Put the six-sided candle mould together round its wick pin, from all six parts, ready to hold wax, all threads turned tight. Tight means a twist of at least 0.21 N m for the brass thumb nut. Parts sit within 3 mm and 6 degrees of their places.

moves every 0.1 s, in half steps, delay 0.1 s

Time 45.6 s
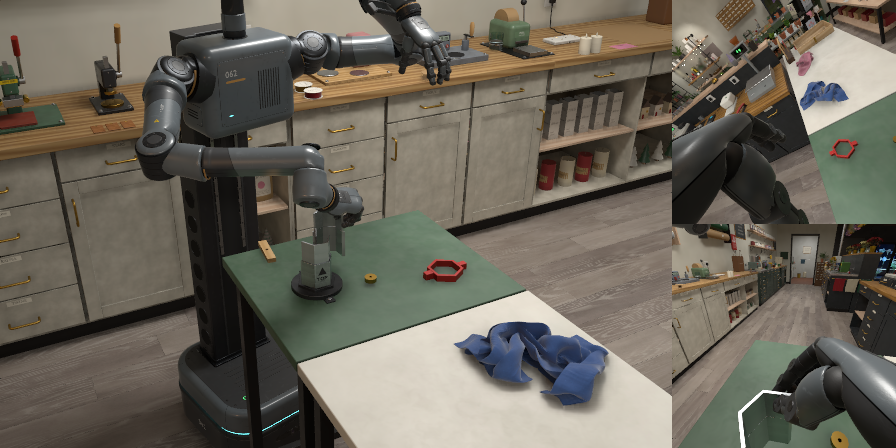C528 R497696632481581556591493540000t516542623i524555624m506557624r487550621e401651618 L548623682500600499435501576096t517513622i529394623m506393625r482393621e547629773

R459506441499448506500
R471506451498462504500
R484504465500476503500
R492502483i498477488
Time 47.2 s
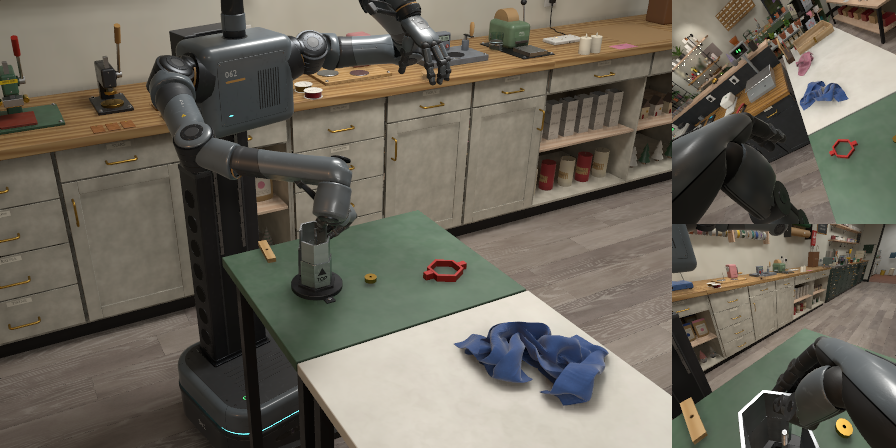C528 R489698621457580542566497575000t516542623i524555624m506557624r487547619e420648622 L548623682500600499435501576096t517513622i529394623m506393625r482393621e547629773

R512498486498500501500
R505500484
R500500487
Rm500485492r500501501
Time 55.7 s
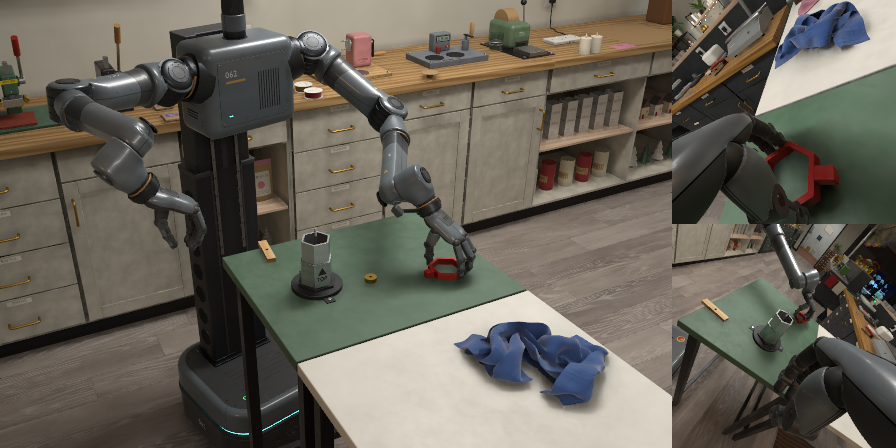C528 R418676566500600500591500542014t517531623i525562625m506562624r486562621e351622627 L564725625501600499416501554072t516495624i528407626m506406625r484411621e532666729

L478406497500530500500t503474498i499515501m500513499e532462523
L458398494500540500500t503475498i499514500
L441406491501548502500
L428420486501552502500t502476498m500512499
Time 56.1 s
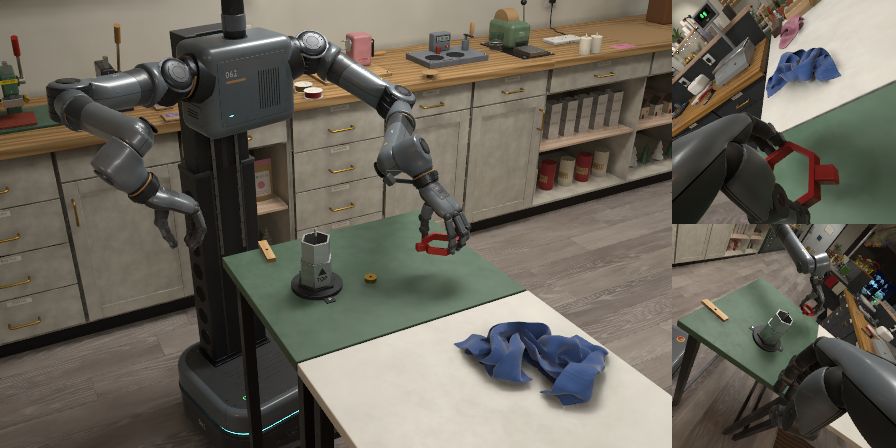C528 R418676567500600500591500542014t517531623i525562625m506562624r486562621e351622627 L557706624501600499432502573072t517495624i528407625m506406625r484411621e538659734

L421432484501554502500t502477498i499513501
L414444484501554502500t501479499i499512501m500511499
L411454484501554502500t501480499i499510501
L410462482500556503500t501482500m500510500e504476485
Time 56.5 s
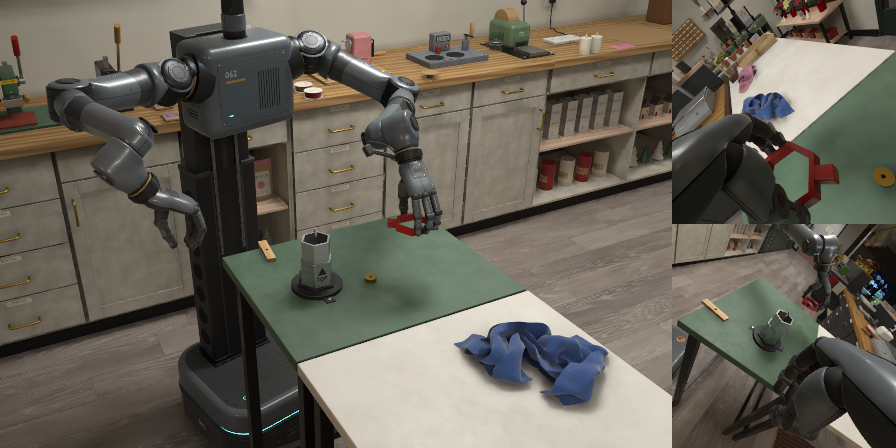C528 R418676566500600500591500542014t517531623i525562625m506562624r486562621e351622627 L540692621501600500466501594072t517496624i528407625m506406625r484411621e541654735

L407468482500556503500t501483500i499509501
L404474482501556502500m500509500
L400478482501554502500t501479499i499509501m500509499
L397484482501552502500t502475499i499512501m500511499
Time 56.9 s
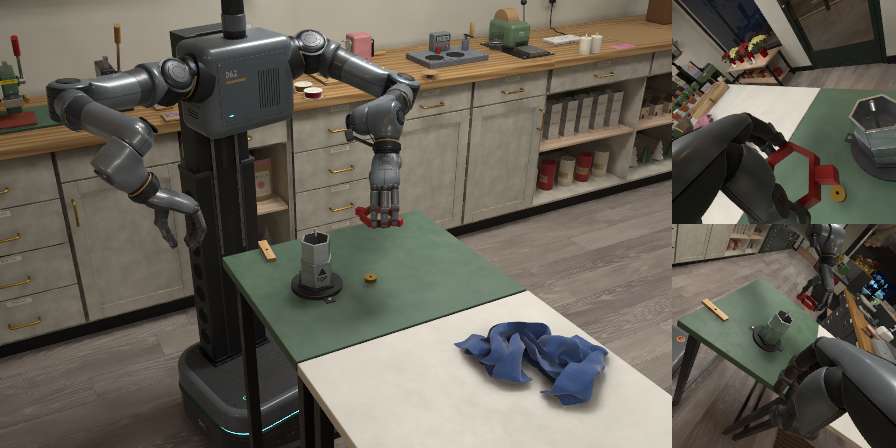C528 R418676567500600500591500542014t517531623i525562625m506562624r486562621e351622627 L519686617500600500507500600073t517496624i528407625m506407625r484411621e541649730

L394488481498550501500t502474498i499513501
L390496479498548501500t502474498m500512499r500501500
L394506481501542502500
L418518486501528502500t502475498
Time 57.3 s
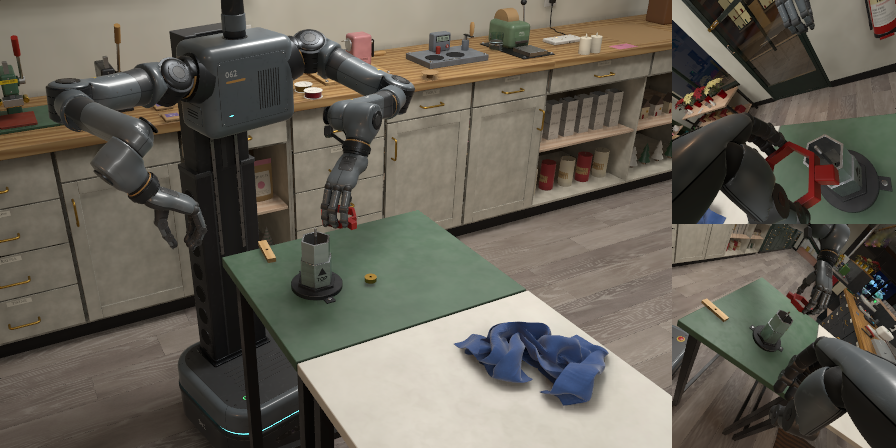C528 R418676567500600500591500542014t517531623i525562625m506562624r486562621e351622627 L496684613500600500543500590072t517496624i528407625m506407625r484411621e536649721

L446528491500516500500
L475536496500508500500t502477498
L493536500t502478499i499512501e496510501
L501522502498500501500m500511499
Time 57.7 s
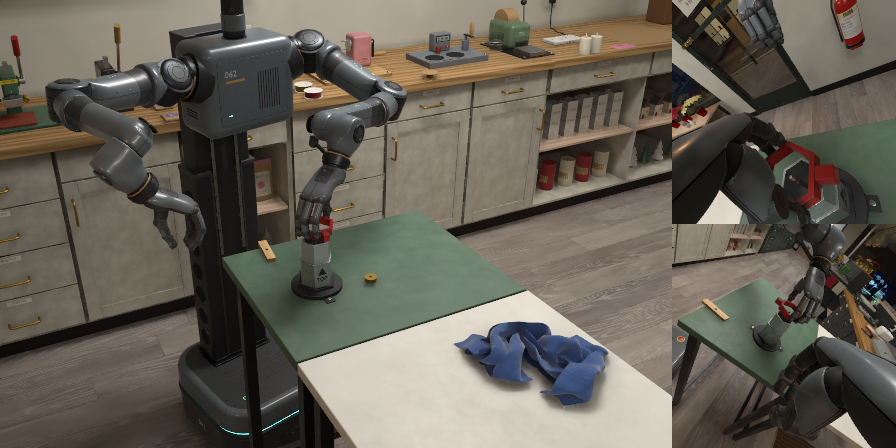C528 R418676566500600500591500542014t517531623i525562625m506562624r486562621e351622627 L485691611500600501553499585072t517496624i528407626m506407625r484411621e531651714

L503508500t501480499i499510500
hold
Lt501481500m500510500
Lt501483500i499508501m500509500
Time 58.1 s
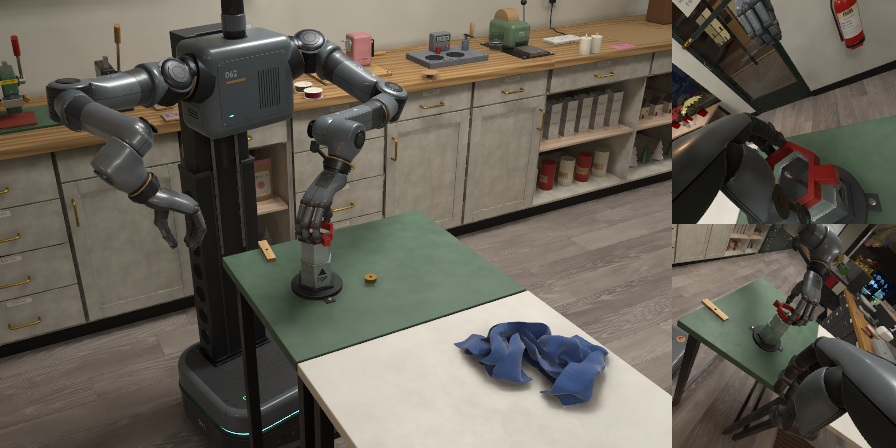C528 R418676566500600500591500542014t517531623i525562625m506562624r486562621e351622627 L486693611499600500553500585073t517496624i528407625m506407624r484411621e531651715

L500502503t501485500i500507501
L500506503m500508500
L498510501498500501500t501482500i500508501m500509500
L498510501498502501500t501480500i499509501
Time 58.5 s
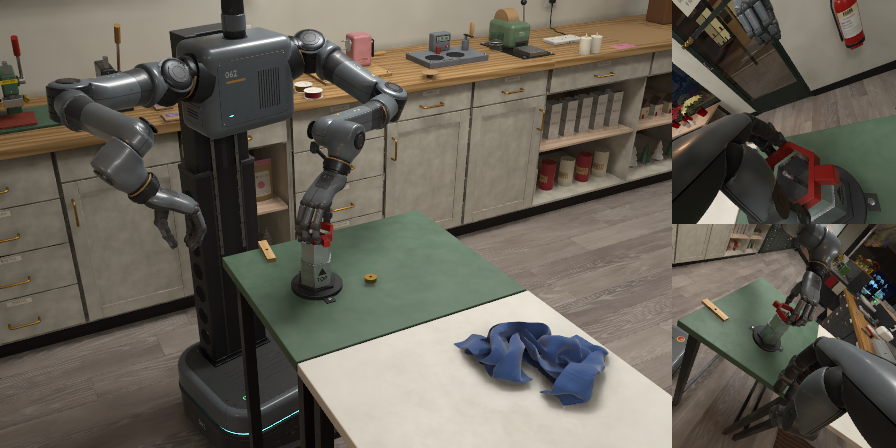C528 R418676566500600500591500542014t517531623i525562625m506562624r486562621e351622627 L486694612499600500553500585073t517496624i528407625m506407625r484411621e531652715

L498510501t501479499i499510500m500510499r500501500
L500510500t501478499i499511501m500511499
L500510500t502476499i499512501m500512499
L500508500t502477499
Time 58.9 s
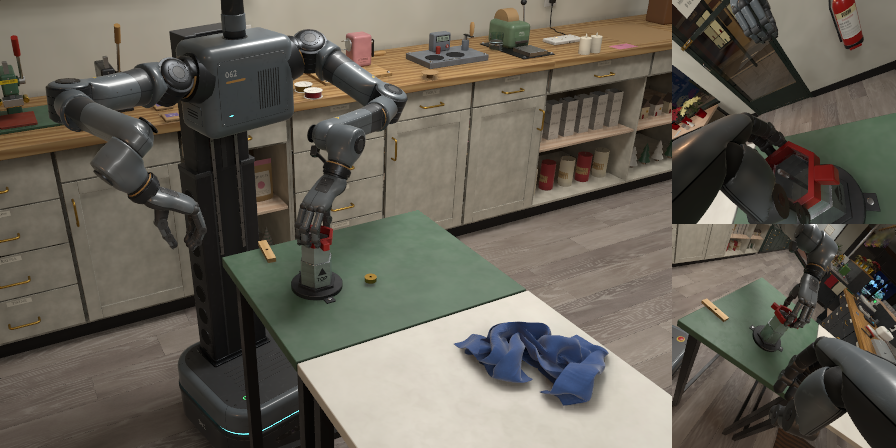C528 R418676566500600500591500542014t517531623i525562625m506562624r486562621e351622627 L485696612499600500554501584073t517496624i528407625m506407625r484412621e531653715

Lt502478499
Lt502477499
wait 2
L498512501
L498526501
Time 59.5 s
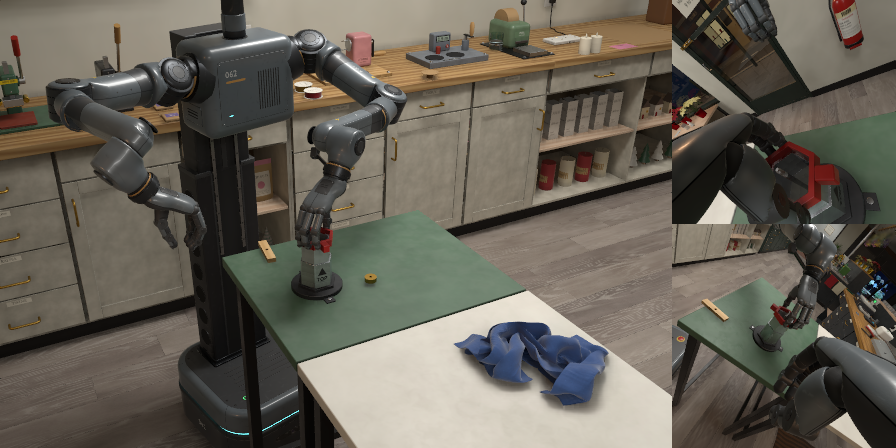C528 R418676566500600500591500542014t517531623i525562625m506562624r486562621e351622627 L485697611499600500554501584072t517496624i528407625m506407625r484412621e531654715

L500540500
L500544500
L500536500
L501522502
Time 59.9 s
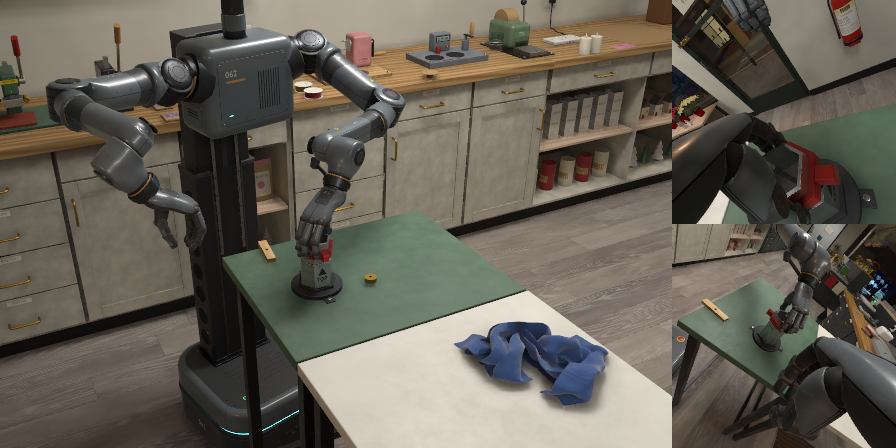C528 R418676566500600500591500542014t517531623i525562625m506562624r486562621e351622627 L485704611499600500554501584072t517496624i528407625m506407625r484412621e529657716

L500510503
hold
L500500500
hold
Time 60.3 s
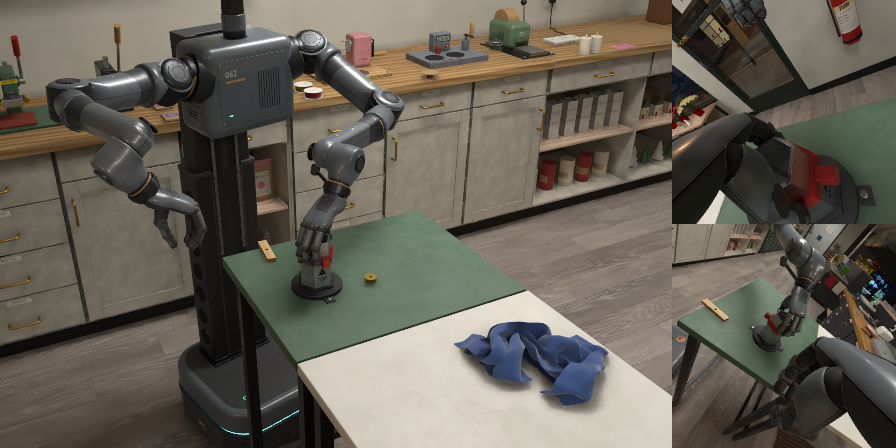C528 R418676566500600500591500542014t517531623i525562625m506562624r486562621e351622627 L485707612499600499554501584072t517496624i528407625m506407625r484412621e529658716

Lt501482500i500509501m500509500
Lt500494500i500503500m500503500
Lt500501500i500499500m500499500r500499500
Lt500501500i500499500m500499500r500498500
Lt500501500i500498500m500498500r500497500
Lt500502500i500498500m500498500r500497500
Lt500507500i500497501m500495500r499493500
Lt500507500i500495500r499491500
Li500498500
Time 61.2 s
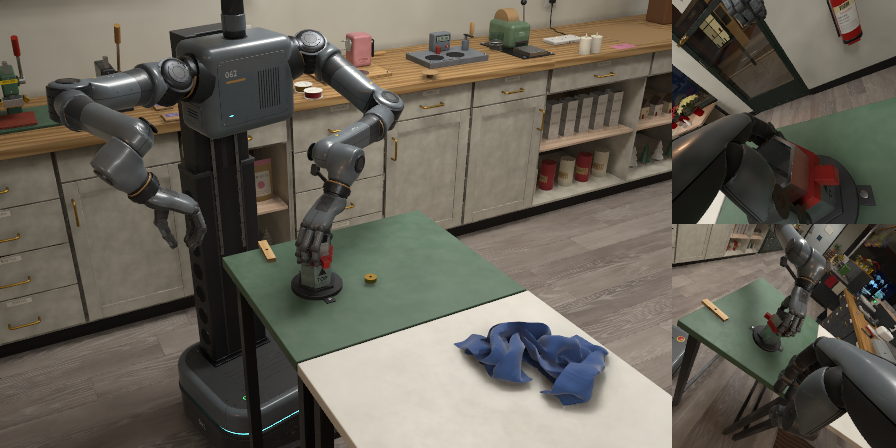C528 R418676566500600500591500542014t517531623i525562625m506562624r486562621e351622627 L485707611499600500554501584082t517501624i528403626m506403625r483408621e529658716

Li500500499
L501498502i500498499
L501488502i500496498
L501476502i501494497
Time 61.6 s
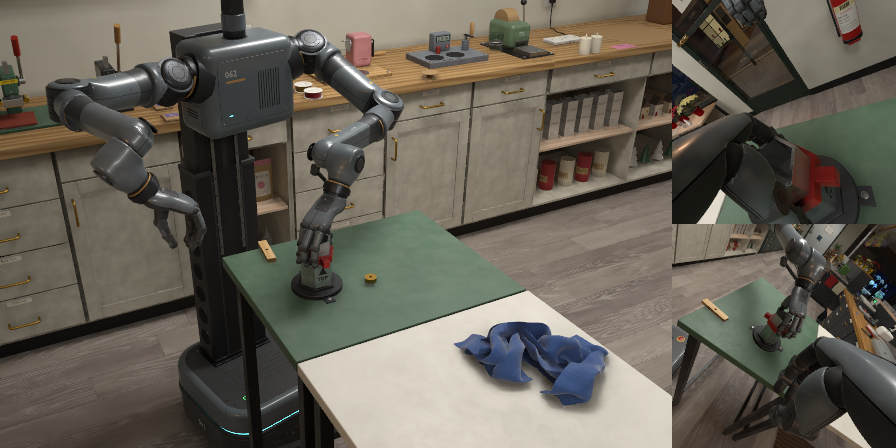C528 R418676566500600500591500542014t517531623i525562625m506562624r486562621e351622627 L485707611499600500554501584088t516506624i528402626m506400625r483401621e529658716

L500458500i501494496
L500446500i500498498
L500450500i500501499
L500464500i500502501
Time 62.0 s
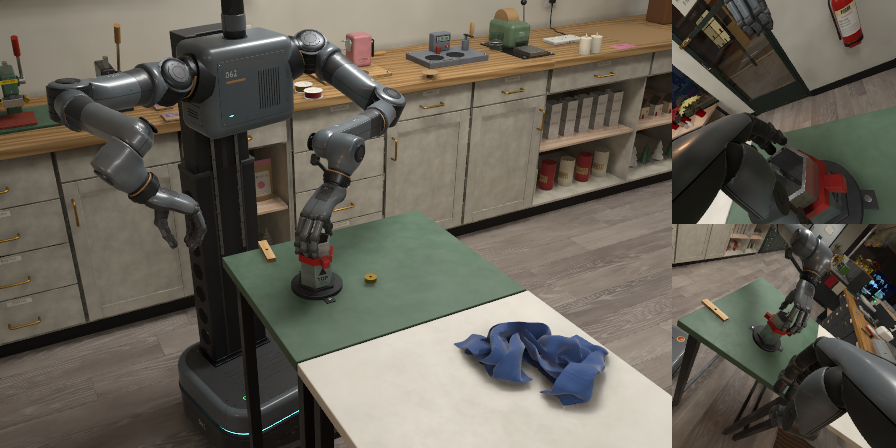C528 R418676567500600500591500542014t517531623i525562625m506562624r486562621e351622627 L485699611499600499554501584090t516506624i529399624m506400625r483401621e530655716

L500482500
hold
hold
hold
Lt500501500i500499500r500501500
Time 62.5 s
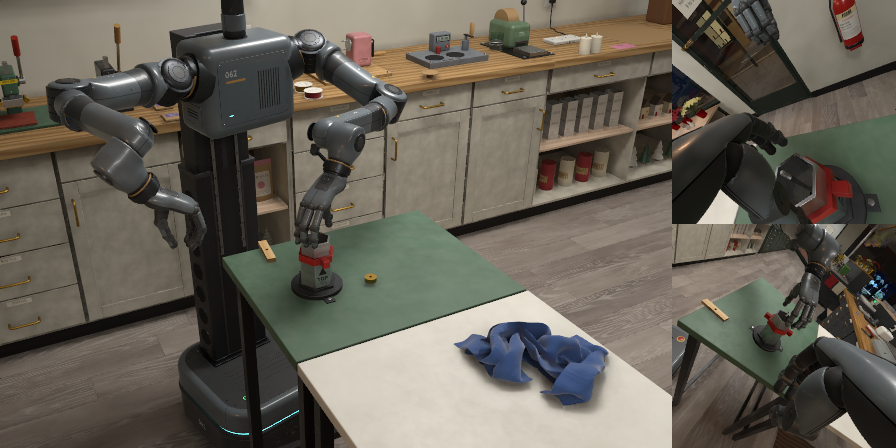C528 R418676566500600500591500542014t517531623i525562625m506562624r486562621e351622627 L485695611499600500554501584089t516506624i528401625m506400625r483401621e531653715

Lt500503499i500497499m500498500r502518499
Lt500505499i501495499m500495500r504547484
Lt501506499i501494499m500494500r504554460
Lm500495500r502537449
hold
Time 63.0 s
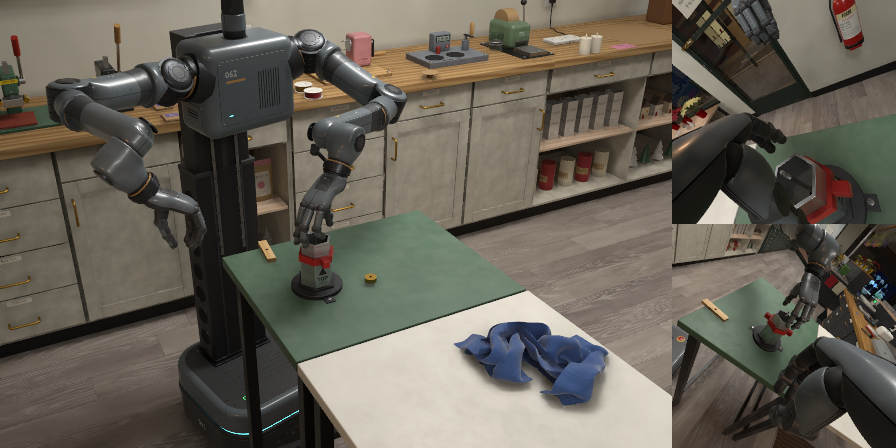C528 R418676566500600500591500542014t517531623i525562625m506562624r486562621e351622627 L485695611499600500554501584096t517510623i529395624m506396625r486446604e531653715

Lt500501500
Lr500500495
hold
L496494505t500488502i500505501m500505500
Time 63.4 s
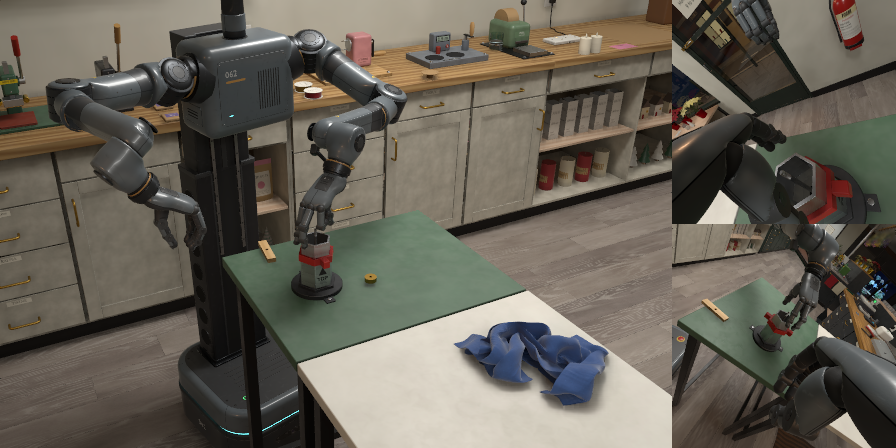C528 R418676566500600500591500542014t517531623i525562625m506562624r486562621e351622627 L485695612499600500554501584096t517513622i529395624m506393625r487460568e531653715

L488486514500502500500i499510501m500510500
L474484532500510500500t500487501i499510500m500511500e512494513
L451488559500518500500t500492500i499508499m500511500e517498522
L433496577500524500500i499508499m500511500e516506528
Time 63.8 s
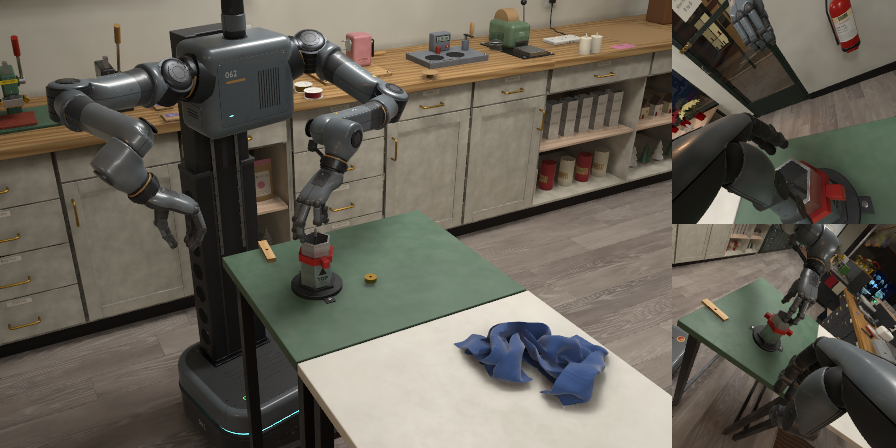C528 R418676566500600500591500542014t517531623i525562625m506562624r486562621e351622627 L482692615499600500556501583082t517502624i528406626m506402625r487459567e532653717

L426510588500530500500i499511500m500512500
L424524589502536499500t500498498i499511500m500512500
L426540585502538499500t500492500i499511500m500512500
L431554578500538500500t500488500i500505500m500505500
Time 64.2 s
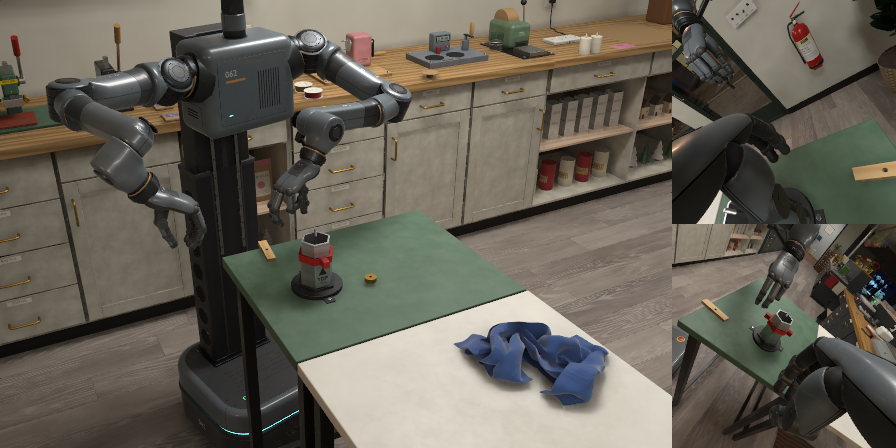C528 R418676567500600500591500542014t517531623i525562625m506562624r486562621e351622627 L467694633500600499573501568063t517497624i527418625m506416625r487459567e535655723

L440572570501536502500t499488500i500505500m500505500
L451586559503534500500t500499500
L464596542502530499500t500489499i499509499m500510498r500500498
L477588527500522500500t500498500i500501500m500501500r500501500
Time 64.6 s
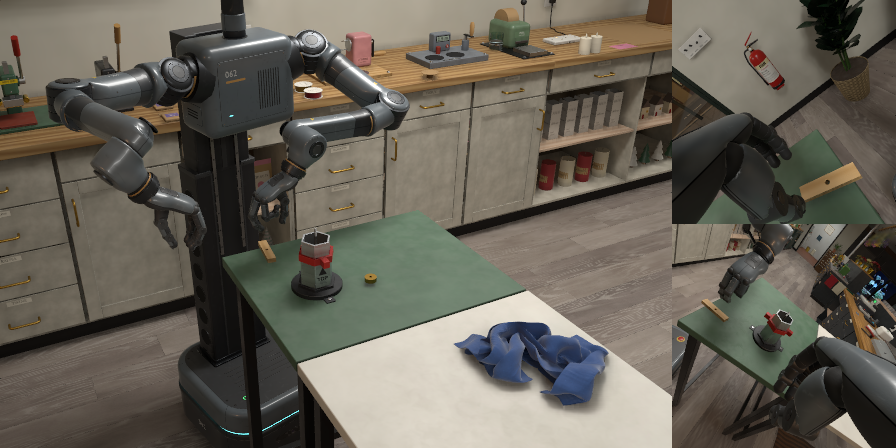C528 R418676567500600500591500542014t517531623i525562625m506562624r486562621e351622627 L454709648500600500589500546044t517485624i526425625m506424625r487459567e533662726

L490564513500514500500t500497500i500501500m500501500r500500501
L495536504t500501500i500496500m500496500
L500516500500502500500m500498500
hold
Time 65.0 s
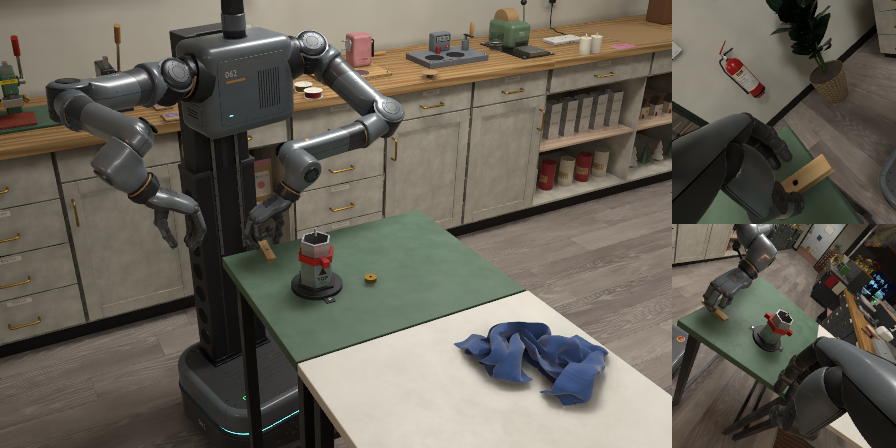C528 R418676566500600500591500542014t517531623i525562625m506562624r486562621e351622627 L451724651500600500593500536038t517482624i526427625m506427624r487460567e530667726

hold
hold
hold
L501508502t500496500i500504500m500504500
L501518502498500501500t500495500i500502500m500502500r500500499
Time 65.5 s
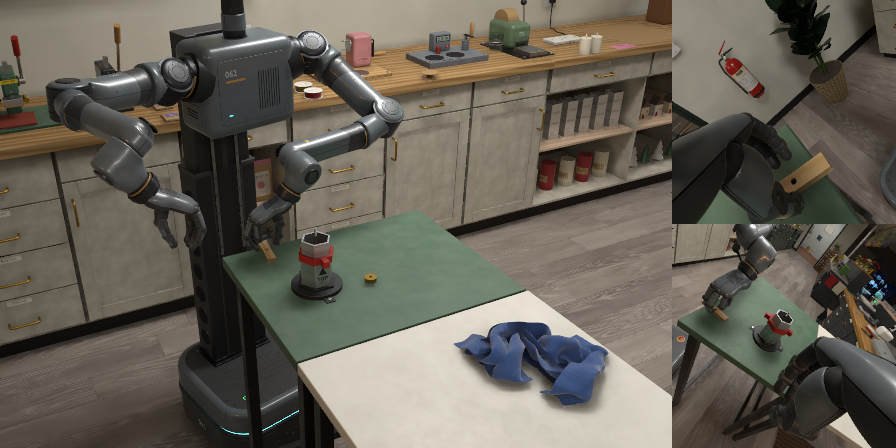C528 R418676566500600500591500542014t517531623i525562625m506562624r486562621e351622627 L451724651500600500594500535040t517482623i526425624m506425624r487459567e530667726

L501522502t500498500
L500520500t500497500i500501500m500501500
L498514501t501491498i500505499m500505499r500500498
Lt500499500i500501500m500501500r500500501
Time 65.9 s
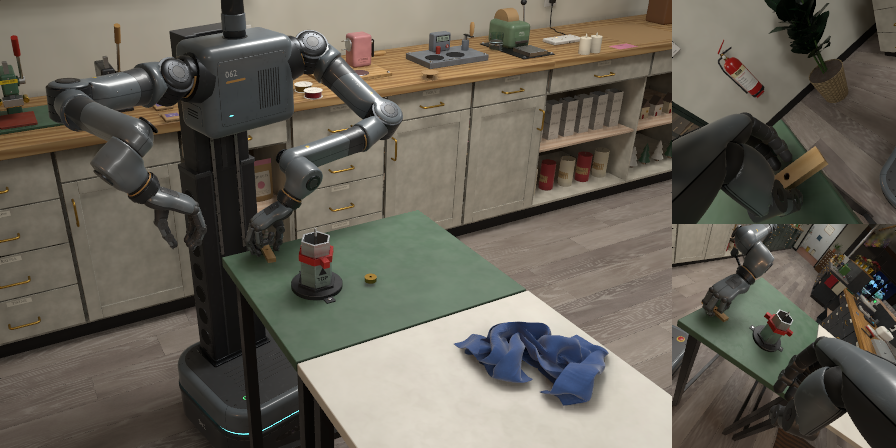C528 R418676567500600500591500542014t517531623i525562625m506562624r486562621e351622627 L451729651500600499594500535033t517478623i526428624m506428624r487459566e529669727

Lt500493499i500503500m500504499r500500499
Lt500501501i500500501m500502501r500500501
Lt500498501i500504501m500504501
Lt500498500i500504500m500504500
